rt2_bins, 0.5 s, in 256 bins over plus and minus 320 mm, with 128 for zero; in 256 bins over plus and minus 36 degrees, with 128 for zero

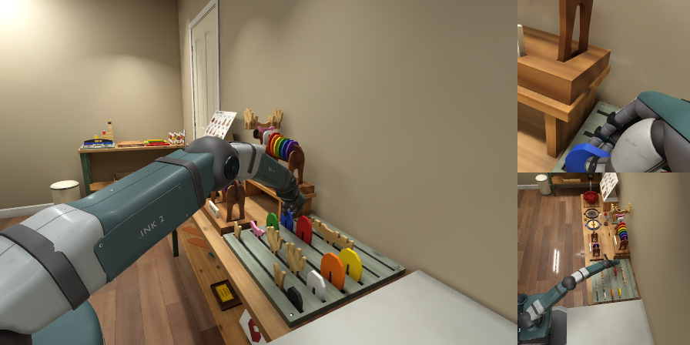R 746 454 863, 2 49 -87, 100 -3 0, 7, tips 15 34 124, 24 56 126, 7 56 126. Base. Camera 197 -238 1254, 49 83 -26, 86 -50 3

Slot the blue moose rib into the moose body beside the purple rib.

0 128 128 128 128 128 128 255 128 131 127 128 127 127 128 127 127 128 128 128
